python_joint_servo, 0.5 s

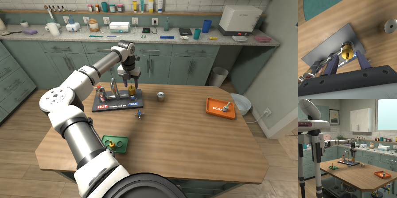R joints -44 94 87 78 87 93 164, 843 50 969, 1 0 -100, -32 -95 0, 53. Torso joints 664. Base. Head -4 46. Camera 251 -6 1457, 70 -5 -72, -8 -100 0
arm.servo_j([-0.767, 1.632, 1.522, 1.362, 1.525, 1.620, 2.868])
arm.gripper.move(0.053)
torso.move(0.664)
base.move(0.000, 0.000, 0.000)
head.move(-0.078, 0.798)

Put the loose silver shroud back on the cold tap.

arm.servo_j([-0.670, 1.669, 1.502, 1.381, 1.491, 1.646, 2.750])
arm.gripper.move(0.069)
